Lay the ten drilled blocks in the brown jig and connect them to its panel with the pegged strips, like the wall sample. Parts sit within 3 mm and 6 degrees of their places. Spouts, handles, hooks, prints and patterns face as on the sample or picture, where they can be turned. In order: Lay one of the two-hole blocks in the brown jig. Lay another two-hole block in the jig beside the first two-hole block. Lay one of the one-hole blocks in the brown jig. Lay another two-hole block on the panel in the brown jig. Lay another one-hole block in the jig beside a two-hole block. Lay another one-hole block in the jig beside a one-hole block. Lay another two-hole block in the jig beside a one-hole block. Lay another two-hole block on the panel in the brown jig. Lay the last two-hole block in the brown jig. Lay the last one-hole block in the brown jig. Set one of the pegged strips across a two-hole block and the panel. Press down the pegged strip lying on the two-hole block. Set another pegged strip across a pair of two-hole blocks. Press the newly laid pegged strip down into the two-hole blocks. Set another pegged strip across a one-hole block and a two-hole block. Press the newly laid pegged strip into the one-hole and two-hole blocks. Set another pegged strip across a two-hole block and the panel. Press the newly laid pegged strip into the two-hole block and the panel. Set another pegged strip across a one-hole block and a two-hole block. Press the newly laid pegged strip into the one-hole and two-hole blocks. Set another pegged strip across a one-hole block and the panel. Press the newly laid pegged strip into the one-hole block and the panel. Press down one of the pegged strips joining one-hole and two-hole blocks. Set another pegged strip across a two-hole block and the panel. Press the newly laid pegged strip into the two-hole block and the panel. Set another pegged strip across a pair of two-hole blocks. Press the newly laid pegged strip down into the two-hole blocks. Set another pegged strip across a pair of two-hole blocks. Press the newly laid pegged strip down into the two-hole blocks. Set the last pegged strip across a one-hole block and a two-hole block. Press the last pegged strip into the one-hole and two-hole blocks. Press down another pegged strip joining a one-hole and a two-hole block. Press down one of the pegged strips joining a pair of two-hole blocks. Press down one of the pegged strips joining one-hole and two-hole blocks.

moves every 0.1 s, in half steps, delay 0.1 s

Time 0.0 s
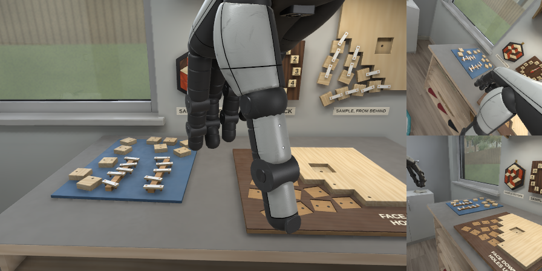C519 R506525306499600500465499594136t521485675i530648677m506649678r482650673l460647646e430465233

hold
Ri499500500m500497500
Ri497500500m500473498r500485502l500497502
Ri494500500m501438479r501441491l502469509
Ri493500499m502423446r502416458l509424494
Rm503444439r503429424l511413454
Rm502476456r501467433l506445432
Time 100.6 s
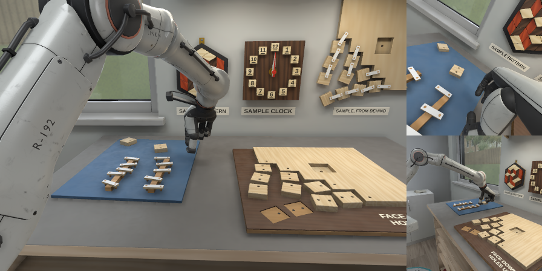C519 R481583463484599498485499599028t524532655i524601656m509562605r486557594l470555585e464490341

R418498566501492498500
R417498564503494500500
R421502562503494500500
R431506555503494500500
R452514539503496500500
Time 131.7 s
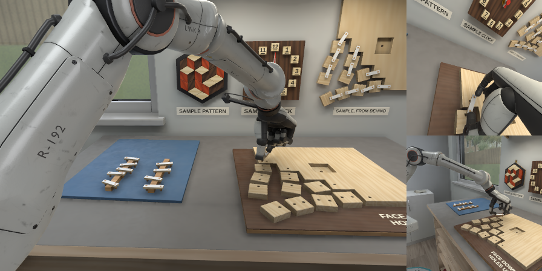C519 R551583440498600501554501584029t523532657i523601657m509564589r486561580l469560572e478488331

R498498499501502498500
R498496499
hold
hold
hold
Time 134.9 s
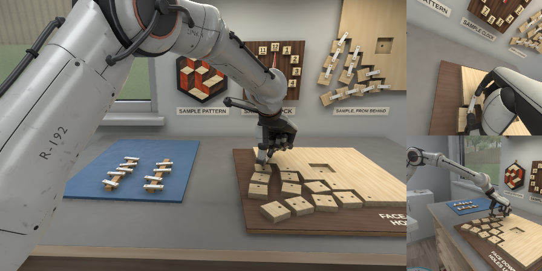C519 R550584439496600501555501583029t522532658i522603661m509562598r486558587l470557578e478488331

R487508487t501499498i501499496m500500504r500500504l500500503
R495520493t500497502i500501500r500500502
R497524498t500500501i500500499m500500501r500500501l500500501
R498524496t500501498i500500499m500500501r500500501l500500501
R495530493t501500497i500502499
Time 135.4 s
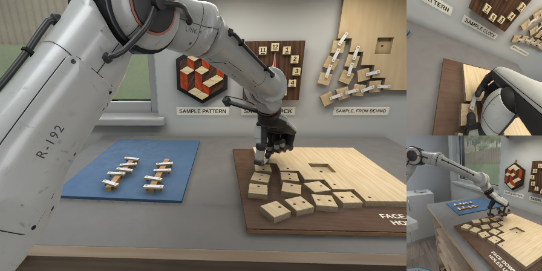C519 R549586437495600500555503583026t523533657i523599657m509562604r486557592l470556584e478488330

R493534492i500503500
R493530492i499503502
hold
R495506496
R495492496i499504504
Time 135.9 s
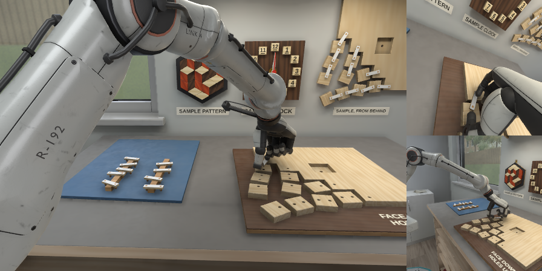C519 R549588437495600500556503583026t524532654i524599653m509561605r486557594l469556585e478488331

R495480493i499504504
R493470487i499504504
R481476470i500500501
R470490454i500498499
R475504460
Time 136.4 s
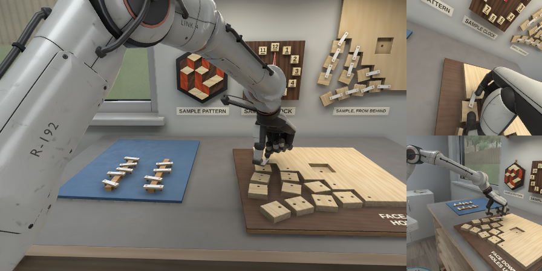C519 R546584432494600499555504583029t524532654i523603658m509561605r486557594l470556585e474483326

R488512480
R495520493
R498524496
R498522496
R497524495
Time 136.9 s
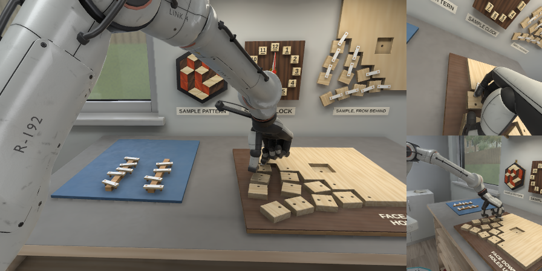C519 R544588429495600499555504583027t524532654i524600655m509561605r486557594l470556585e474482325

hold
R495520493i499502503
Ri499502504
Ri499503504
R495518493i499503505
R495508493i499504505
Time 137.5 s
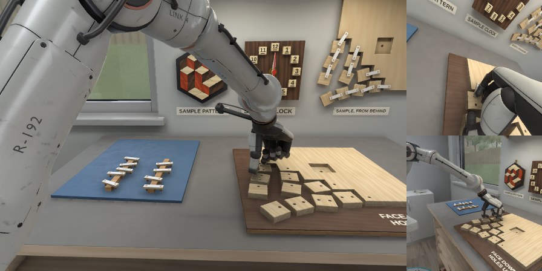C519 R544588429495600501556502583027t523532654i524599654m509561605r486557594l470556585e474482325

R495496496i499504506
R497488498i499504505
R497480498
R487476497497498500500
R467474494i500499498
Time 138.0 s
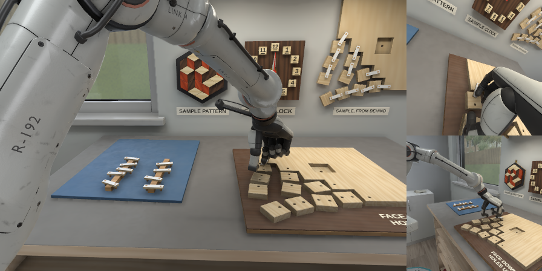C519 R543586428494600499555504583029t523532654i523603660m509561605r486557594l470556585e473481324

R435482489i501498497
R407490483501498498500t500505500i500497497
R394496480501496498500t501511500i501493498
R386498480t501514500i501489499
R385498481500496500500i502488500
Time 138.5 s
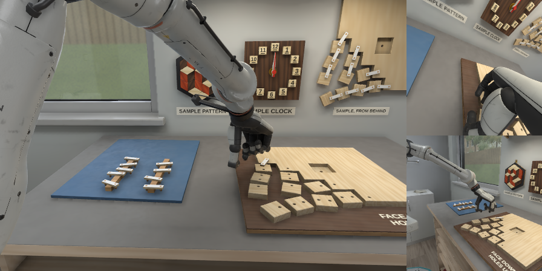C519 R522582425495600499554503584019t524539654i524598656m509561605r486557594l470556585e460473315

R388498481t500497500i500500499
R386498480500496500500t500498499i500499499m500500498r500500498l501500498
R386498480t500497500i500496500m500500501r499500500l501500500
R388498481499498502500t500503500i500496501
R390500482499496502500t500504501i500496501r500500501l500500501
